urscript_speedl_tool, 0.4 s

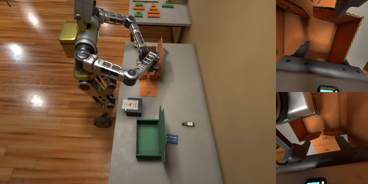R 106 1028 833, -8 100 0, 100 8 -1, 82. L 60 1102 912, 2 98 -21, -100 2 0, 80. Base. Camera 1117, 1 84 54, 100 -1 0

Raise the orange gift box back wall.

speedl(in_tool([0.002, -0.008, 0.010, -0.22, 0.00, 0.00]), a=5) # right
rq_move(65) # right
speedl(in_tool([0.000, 0.000, 0.000, 0.00, 0.00, 0.00]), a=5) # left
rq_move(69) # left
set_base([0.000, 0.000, 0.000])
